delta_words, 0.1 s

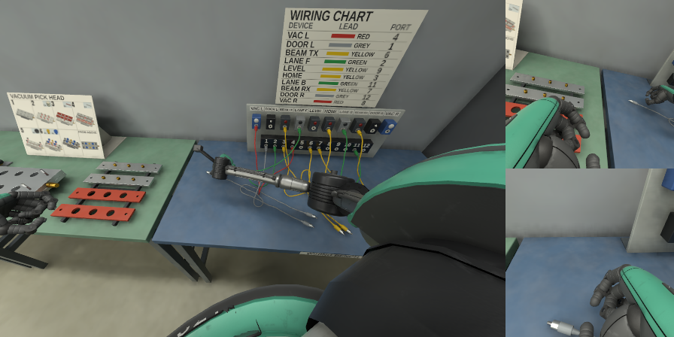R -160 549 532, -48 84 25, 44 -1 90, 11, tips 18 28 106, 17 66 107, 6 44 74, -10 40 66, -22 39 60. L -477 372 202, 75 65 15, 24 -5 -97, 11, tips 18 -28 106, 17 -65 108, 6 -43 74, -10 -40 66, -21 -39 60. Base. Head -28 45. Camera 596, 1 72 70, 100 -1 0

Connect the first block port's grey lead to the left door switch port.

R left 1 down 1 close 1i500501500m500500500r500500500l500500500 L right 0 open 1t500501501i500500500m500500500r500500499l500500500 B500500500 E501500
